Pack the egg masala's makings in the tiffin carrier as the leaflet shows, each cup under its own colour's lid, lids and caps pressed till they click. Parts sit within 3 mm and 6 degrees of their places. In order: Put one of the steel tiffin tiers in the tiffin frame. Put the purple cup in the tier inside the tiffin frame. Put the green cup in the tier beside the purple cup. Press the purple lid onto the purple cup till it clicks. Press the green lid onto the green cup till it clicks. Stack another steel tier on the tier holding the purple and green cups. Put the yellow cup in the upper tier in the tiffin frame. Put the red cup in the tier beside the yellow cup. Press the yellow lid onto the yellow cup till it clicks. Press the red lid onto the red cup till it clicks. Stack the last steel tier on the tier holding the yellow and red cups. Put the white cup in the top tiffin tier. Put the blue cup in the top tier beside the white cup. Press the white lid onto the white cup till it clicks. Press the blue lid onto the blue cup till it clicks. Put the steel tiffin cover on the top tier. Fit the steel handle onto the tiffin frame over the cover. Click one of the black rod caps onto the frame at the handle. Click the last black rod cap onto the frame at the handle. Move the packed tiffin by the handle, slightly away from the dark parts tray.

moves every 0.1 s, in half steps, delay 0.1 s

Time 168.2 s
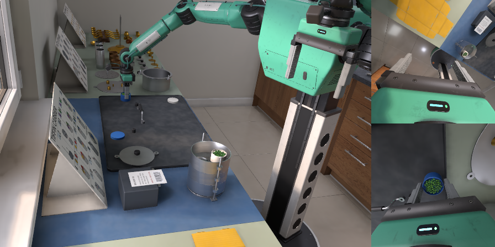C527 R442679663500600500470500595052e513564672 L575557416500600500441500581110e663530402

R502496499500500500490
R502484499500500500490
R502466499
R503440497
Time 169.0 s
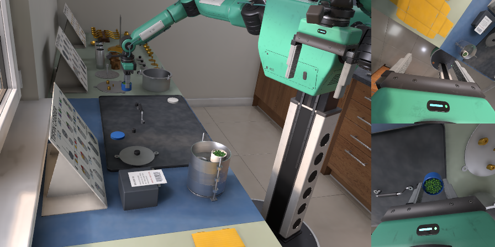C527 R445661659500600500470500595052e518555678 L575557416500600500441500581110e663530402

R545446411
R549460405
R551468405
R552476402
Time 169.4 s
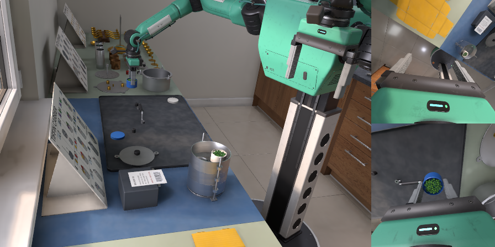C527 R454650641500600500470500595052e523550682 L575557416500600500441500581110e663530402

R553478399
R553480399
R553480399
R553482399
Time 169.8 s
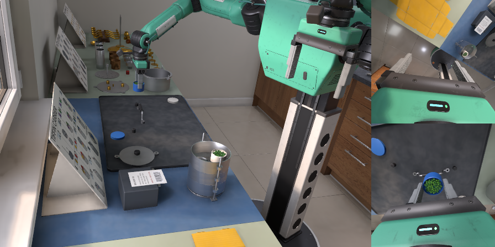C527 R465646619500600500470500595052e522550681 L575557416500600500441500581110e663530402

R552482402
R554482401
R553480399
R553480399e456532458
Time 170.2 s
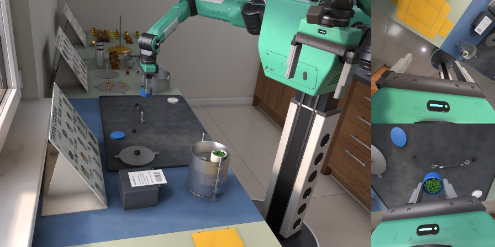C527 R476643598500600500470500595052e517555677 L575557416500600500441500581110e663530402

R554482401e452532449
R554480401e451536440
R554482401e448534433
R554482401e447534427
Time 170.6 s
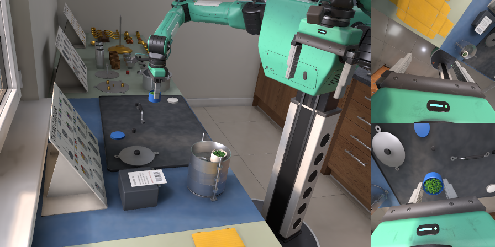C527 R487639577500600500470500595052e508562667 L575557416500600500441500581110e663530402

R553480399500500500500
R553480399
R553482399499500498500
R554484401
